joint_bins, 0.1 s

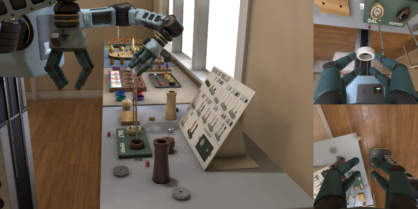R joints 71 97 -47 130 -72 107 34, 315 -361 340, 0 0 -100, -100 -6 0, 27, tips 18 -22 132, 19 21 131, -19 21 131, -19 -21 131. L joints 97 41 -101 87 -45 102 -22, 388 148 273, -64 -24 -73, 36 -93 -1, 36, tips 19 26 130, 19 -27 131, -19 -16 129, -19 16 129. Torso joints 754. Base. Camera 606 -1130 542, -10 95 -31, 99 11 1

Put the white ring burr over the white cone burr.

128 128 128 128 128 128 128 61 128 128 128 128 128 128 128 128 128 128 128 128 128 125 129 129 131 123 135 49 128 128 128 128 128 128 128 128 128 128 128 128 128 128 128 128
